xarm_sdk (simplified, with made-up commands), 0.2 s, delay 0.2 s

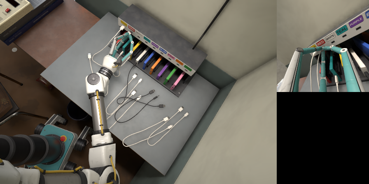R 659 -302 148, 99 -11 3, -2 -44 -90, 4, tips 0 -8 199, 5 3 198, -9 6 199. Base. Camera 180 -464 841, 32 3 -95, 33 -94 8
arm.set_servo_cartesian([659.0, -301.9, 148.1, -88.4, -25.8, -97.0])
arm.set_gripper_position(19)
arm.move_thumb(0.0, -8.2, 198.8)
arm.move_index(5.5, 3.1, 198.2)
arm.move_middle(-8.6, 6.5, 199.0)
base.move(0.0, 0.0, 0.0)

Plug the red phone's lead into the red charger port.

arm.set_servo_cartesian([660.9, -302.0, 147.7, -88.5, -25.8, -94.7])
arm.set_gripper_position(0)
arm.move_thumb(0.0, -1.1, 195.7)
arm.move_index(-1.5, -0.9, 195.2)
arm.move_middle(0.4, -0.5, 194.9)
